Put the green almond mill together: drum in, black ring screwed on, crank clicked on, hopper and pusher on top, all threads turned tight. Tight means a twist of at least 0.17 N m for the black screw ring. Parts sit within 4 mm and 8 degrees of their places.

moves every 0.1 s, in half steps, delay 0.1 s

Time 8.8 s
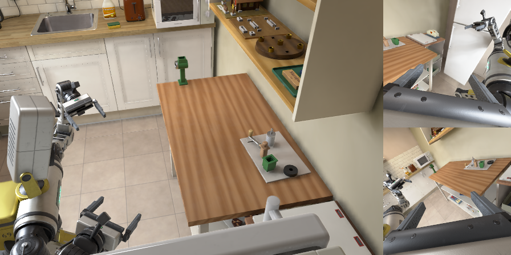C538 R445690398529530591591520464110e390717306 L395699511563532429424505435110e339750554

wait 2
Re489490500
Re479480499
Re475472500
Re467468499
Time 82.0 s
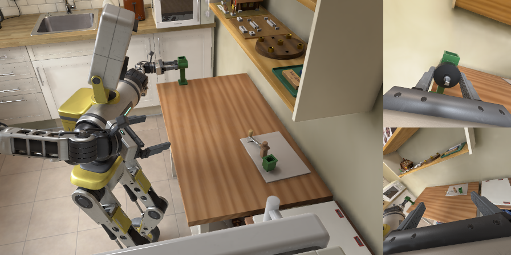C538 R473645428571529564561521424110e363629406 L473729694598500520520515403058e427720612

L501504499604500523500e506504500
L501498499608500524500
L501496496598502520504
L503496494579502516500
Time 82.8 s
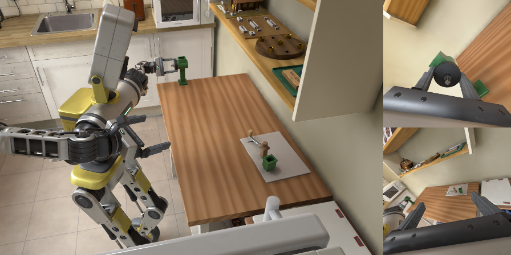C538 R473645428571530564561520424110e363629406 L473729695598500520509589456058e427719612

hold
hold
L500502497504500501511
hold
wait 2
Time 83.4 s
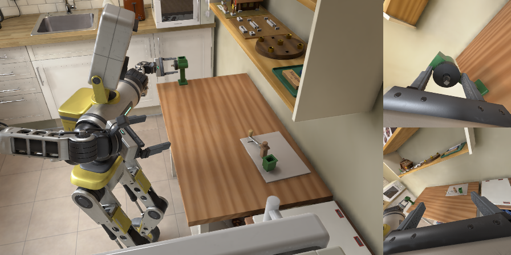C538 R473645428571529564561520424110e363629406 L473729694598500520508590457069e427720612

hold
hold
L486500497
L470500493
L466500483493502504500
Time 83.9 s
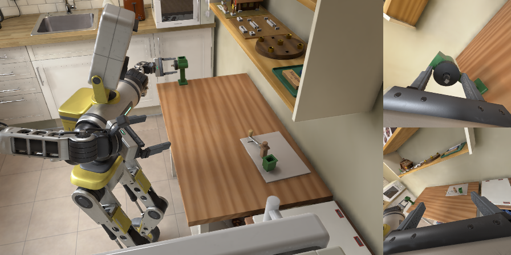C538 R473645428571530564561520424110e363629406 L470729694598501520508590457069e425720611

L471500475486504509500e484522479
L494500458478504514500
L520498442472502517500
L547498429469500520500
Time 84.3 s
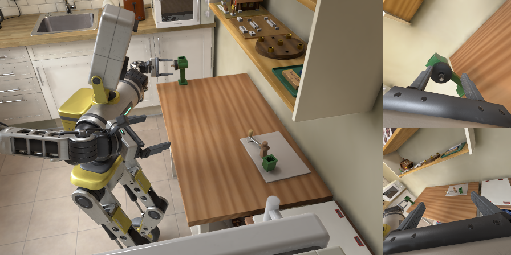C538 R473645428571530564561520424110e363629406 L469729685598513517499583444069e422728604

L561498423471498522500
L575496411469502523500e508538452
L575496414471498524500e511530460
L571498416472496523500e508522469
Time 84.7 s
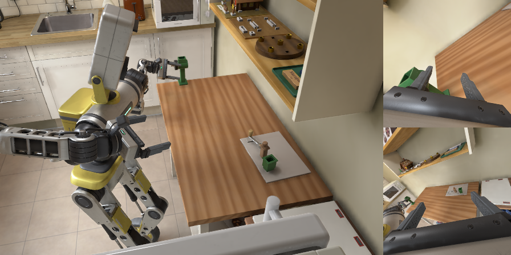C538 R473645428571530564561521424110e363629406 L483729667593534514487566426069e423737593

L570498417472494523500e507518476
L571498416473492524500e511512483
L571500416475492523496e515508490
L570502417475490523500e521504495
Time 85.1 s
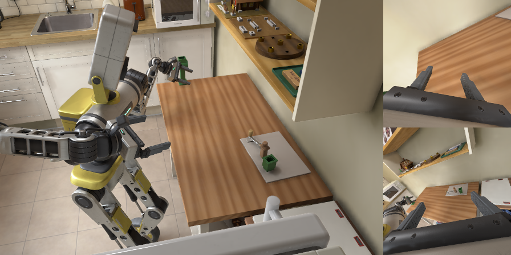C538 R473645428571530564561520424110e363629406 L498729649585552511482548414065e426740589

L570502417478490523497e528502502
L571500416480490523500e535500509
L570502417480488523500e543496514
L570502417480486523500e551492516
